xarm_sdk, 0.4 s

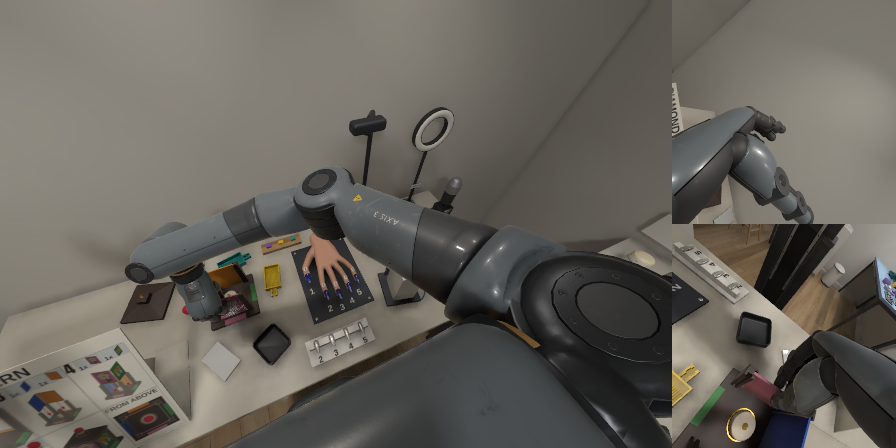R 441 154 921, 22 -1 -98, -98 2 -22, 1, tips 15 29 125, 24 46 118, 6 47 116, -13 41 66. L 370 432 1306, 84 -53 5, -53 -81 25, 96, tips 17 13 122, 29 -106 123, 6 -107 125, -18 -107 121. Base. Head -23 51. Camera 120 -30 1526, 58 -25 -78, -40 -92 0
right.set_servo_cartesian([441.0, 154.2, 920.7, -167.3, -0.1, -91.1])
right.set_gripper_position(11)
right.move_thumb(15.4, 28.9, 125.2)
right.move_index(23.6, 46.3, 117.9)
right.move_middle(5.6, 46.9, 116.2)
right.move_ring(-13.1, 40.6, 66.4)
left.set_servo_cartesian([369.5, 432.0, 1306.0, 79.6, -75.1, 67.7])
left.set_gripper_position(850)
left.move_thumb(16.8, 12.6, 122.0)
left.move_index(29.1, -106.0, 123.5)
left.move_middle(5.6, -106.9, 124.6)
left.move_ring(-18.0, -107.0, 121.0)
base.move(0.0, 0.0, 0.0)
head.move(-23.5, 50.9)

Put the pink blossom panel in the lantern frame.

right.set_servo_cartesian([441.2, 154.2, 920.1, -167.4, -0.1, -91.1])
right.set_gripper_position(197)
right.move_thumb(16.4, 18.8, 124.2)
right.move_index(24.6, 62.1, 122.2)
right.move_middle(5.6, 61.4, 121.6)
right.move_ring(-13.2, 40.6, 66.5)
left.set_servo_cartesian([369.9, 432.1, 1306.0, 79.6, -75.1, 67.6])
